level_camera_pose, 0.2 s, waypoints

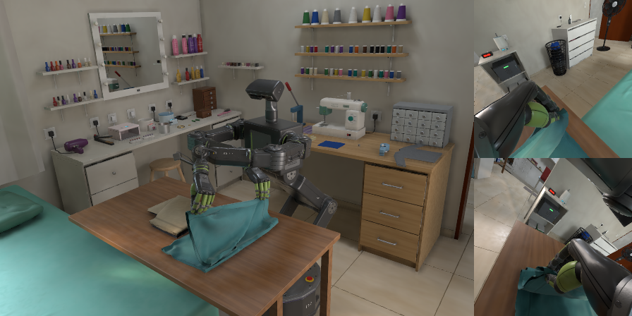R 91 734 1514, 14 97 -22, 52 -26 -81, 2, tips 14 30 124, 21 46 124, 2 48 126, -13 47 122, -27 49 109. L -190 631 1212, -33 90 -29, -51 9 86, 0, tips 12 -38 126, 19 -51 126, 4 -51 125, -13 -47 122, -28 -49 110. Base. Camera 1644, -2 34 94, 100 5 0
R523684629514597478552474419002t500500500i500500500m500500500r500500500l500500500 L452658553467590471449509586000t500500500i500500500m500500500r500500500l500500500 B500500500

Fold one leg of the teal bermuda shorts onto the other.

R526680626514596477551474418000t504527490i498486493m503492495 L458653549468590471448509585000t506466485i500518492m500508496r500500499
